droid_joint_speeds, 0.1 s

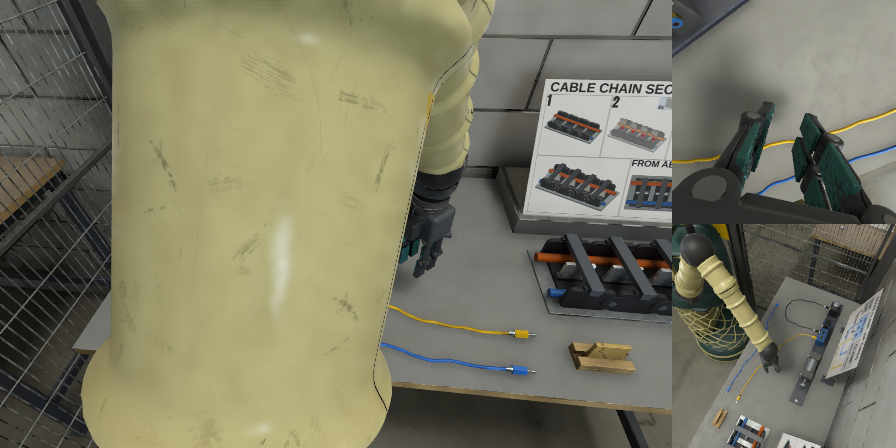R joints 155 9 -25 114 5 -40 26, 612 -483 100, 1 1 -100, -83 -56 -1, 32. Torso joints 527. Camera 161 -316 651, 71 -2 -70, -5 -100 -3

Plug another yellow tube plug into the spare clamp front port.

[0.00, 0.17, -0.47, -0.02, 0.15, -0.01, 0.23, 0.71, 0.000]
